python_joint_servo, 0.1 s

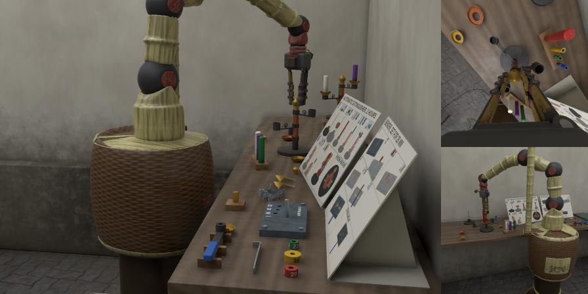R joints -65 8 49 60 0 63 168, 299 572 209, 0 0 -100, 97 -23 0, 31. Torso joints 262. Camera 945 -1457 499, -42 88 -22, 90 43 -1
arm.servo_j([-1.131, 0.131, 0.862, 1.053, 0.001, 1.092, 2.934])
arm.gripper.move(0.031)
torso.move(0.262)

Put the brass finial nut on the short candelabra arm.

arm.servo_j([-1.132, 0.110, 0.908, 1.018, -0.002, 1.100, 2.937])
arm.gripper.move(0.045)
